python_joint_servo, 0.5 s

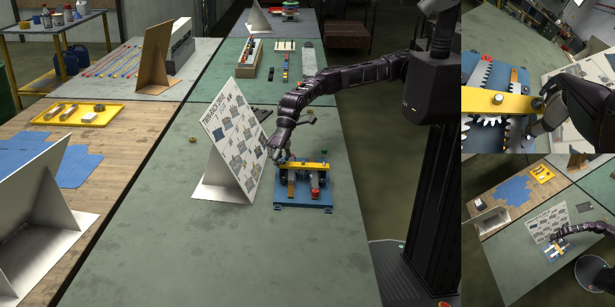R joints 82 1 -83 54 81 -50 8, 613 146 67, -4 13 -99, 70 71 6, 25, tips 13 12 91, 14 63 92, 6 37 60, -8 34 53, -18 34 46. Torso joints 646. Base. Camera 918 1327 739, -10 -88 -46, -99 13 -2
arm.servo_j([1.433, 0.024, -1.449, 0.939, 1.413, -0.871, 0.145])
arm.gripper.move(0.025)
arm.move_thumb(0.013, 0.012, 0.091)
arm.move_index(0.014, 0.063, 0.092)
arm.move_middle(0.006, 0.037, 0.060)
arm.move_ring(-0.008, 0.034, 0.053)
arm.move_little(-0.018, 0.034, 0.046)
torso.move(0.646)
base.move(0.000, 0.000, 0.000)

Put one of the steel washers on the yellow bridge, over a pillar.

arm.servo_j([1.450, 0.024, -1.440, 0.943, 1.420, -0.889, 0.149])
arm.gripper.move(0.020)
arm.move_thumb(0.013, 0.016, 0.090)
arm.move_middle(0.006, 0.037, 0.061)
arm.move_ring(-0.008, 0.034, 0.055)
arm.move_little(-0.017, 0.032, 0.050)
